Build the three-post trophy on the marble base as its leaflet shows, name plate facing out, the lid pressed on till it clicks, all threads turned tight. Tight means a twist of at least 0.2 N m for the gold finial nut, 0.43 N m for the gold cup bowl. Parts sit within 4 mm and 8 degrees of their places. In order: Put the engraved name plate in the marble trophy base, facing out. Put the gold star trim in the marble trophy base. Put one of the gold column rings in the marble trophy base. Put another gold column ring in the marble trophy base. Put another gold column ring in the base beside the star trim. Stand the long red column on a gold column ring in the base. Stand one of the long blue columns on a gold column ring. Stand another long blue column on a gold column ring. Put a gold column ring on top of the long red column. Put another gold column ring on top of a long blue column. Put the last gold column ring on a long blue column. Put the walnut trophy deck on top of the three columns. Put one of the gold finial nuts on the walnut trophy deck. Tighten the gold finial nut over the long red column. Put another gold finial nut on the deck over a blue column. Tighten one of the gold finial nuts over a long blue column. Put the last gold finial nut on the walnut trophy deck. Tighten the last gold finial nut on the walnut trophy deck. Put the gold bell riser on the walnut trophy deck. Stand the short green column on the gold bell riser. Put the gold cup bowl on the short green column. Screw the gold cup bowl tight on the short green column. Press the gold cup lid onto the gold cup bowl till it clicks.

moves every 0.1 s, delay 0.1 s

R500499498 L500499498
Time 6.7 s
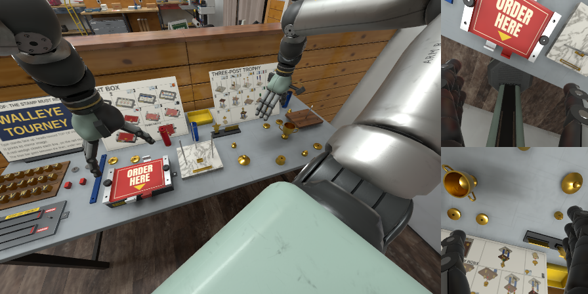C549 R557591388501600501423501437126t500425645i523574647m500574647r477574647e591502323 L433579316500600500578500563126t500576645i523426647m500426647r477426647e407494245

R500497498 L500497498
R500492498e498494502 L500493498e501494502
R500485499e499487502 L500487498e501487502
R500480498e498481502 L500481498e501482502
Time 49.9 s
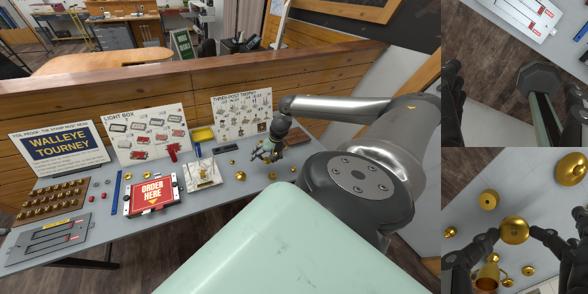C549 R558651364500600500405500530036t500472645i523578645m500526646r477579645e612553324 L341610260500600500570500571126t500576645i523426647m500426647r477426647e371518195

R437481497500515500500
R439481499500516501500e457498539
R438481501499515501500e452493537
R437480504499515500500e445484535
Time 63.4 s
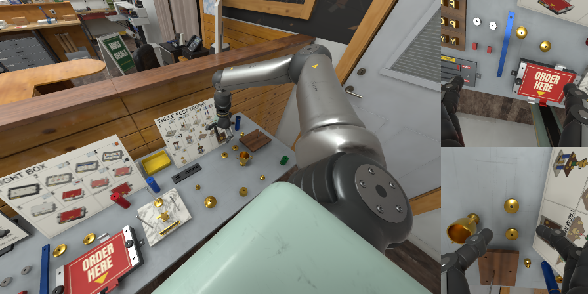C549 R503640392500600499430500571056t500462644i523601631m500536647r477602629e562538355 L342610259500600500570500571126t500576645i523397629m500426647r477397629e371518195

hold
R497496495
hold
hold
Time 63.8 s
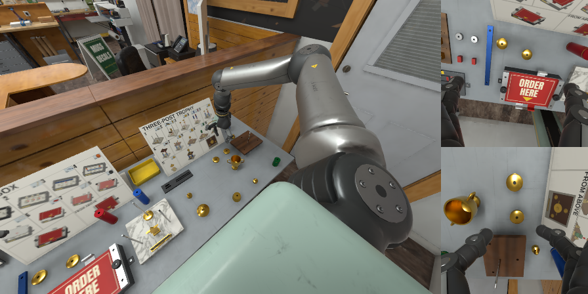C549 R503639392500600499430500571056t500462644i523601631m500536647r477602629e559538355 L341610259500600500570500571126t500576645i523397629m500426647r477397629e371518192

hold
hold
hold
hold
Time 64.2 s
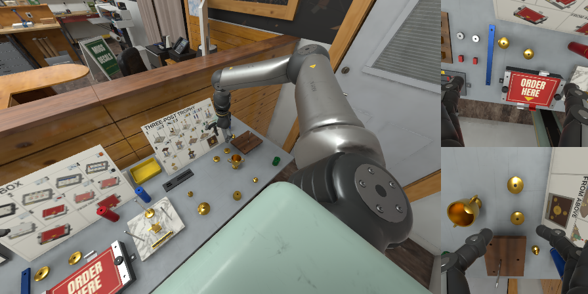C549 R503640393500600499430501571056t500462644i523601631m500536647r477602629e559538356 L341610260500600500570500571126t500576645i523397629m500426647r477397629e371518194

hold
hold
L506506500500491500500t500498500m500502500
L512513503500480500500t500495500m500505500
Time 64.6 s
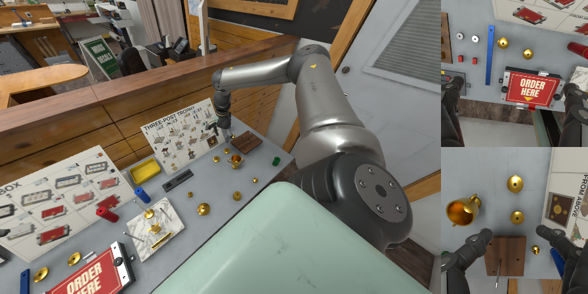C549 R503639393500600499430500571056t500462644i523601631m500536647r477602629e559538356 L342610260500600500569500573126t500575645i523397629m500426647r477397629e371519194

L516519505500470500500t500492500m500508500
L518523505500462500500t500490500m500510500
L517524504500459500500t500490500m500511500
L515524504500458500500t500491500m500511500e496512507
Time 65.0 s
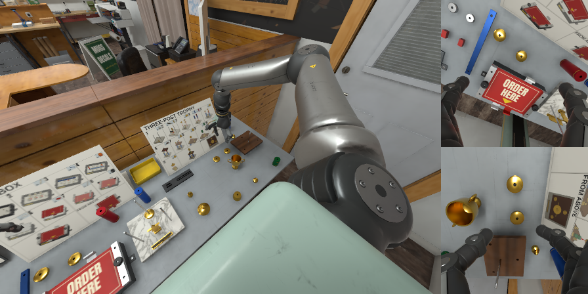C549 R503640393500600499430501571056t500462644i523601631m500536647r477602629e559538356 L349620262500600500526500597112t500566645i523397629m500436647r477397629e369525194

L513524504500458500500t500493500m500511500
L512524503500457500500t500494500m500511500
L509523503501458501500t500494499m500511499
L507524502501458501500t500493499m500511500
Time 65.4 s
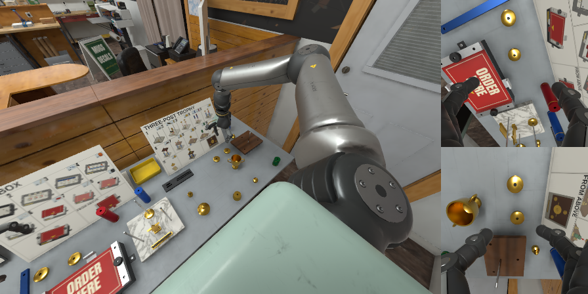C549 R503639393500600499430501571056t500462644i523601631m500536647r477602629e559538356 L353629264500600500470500595093t500559646i523397629m500448647r477397629e367530196

L506524502500457500500t500492499m500504500
L504525501500457500500t500492499m500504500e497515510
L503526501500457500500t500491500e497516508
L502526501501458500500t500500501m500506500e498516509
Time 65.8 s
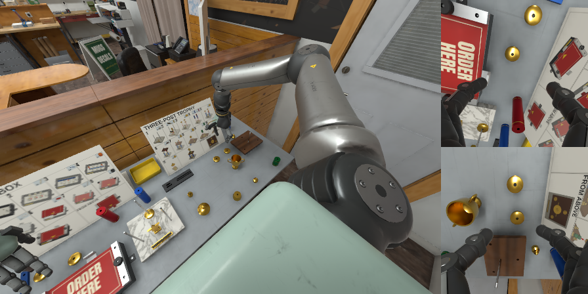C549 R503640393500600499430501571056t500462644i523601631m500536647r477602629e559538356 L356642265500600500414500551075t500550645i523397629m500457647r477397629e365539199

L502528500501458500500t500489500i500503502m500522497r500503502e498520507
L502530500500458500500t500501500i500501500m500500501r500501500e498521508
L501532499500458500500t500497499i500499499m500495500r500499499e499521510
L500533500501461501500t500497500m500491501
